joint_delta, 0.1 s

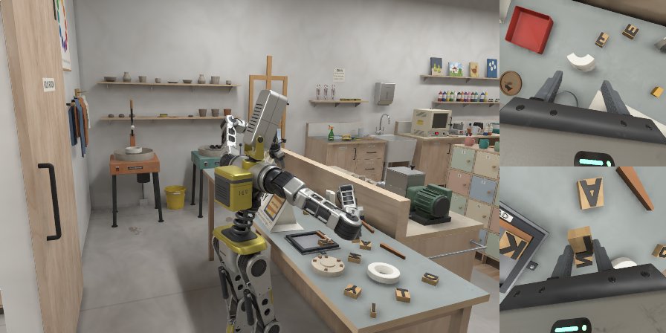R joints 32 66 -35 125 -121 100 3, 383 -332 95, 20 -17 -97, 63 -74 25, 36. L joints -28 133 15 96 -78 47 23, 532 415 255, 48 19 -86, -5 -97 -25, 70. Torso joints 474. Base. Camera -835 -1272 745, 54 81 -23, 83 -55 2

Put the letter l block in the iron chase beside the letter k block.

R532462474511525549623464 L501500501499502502498500 T499
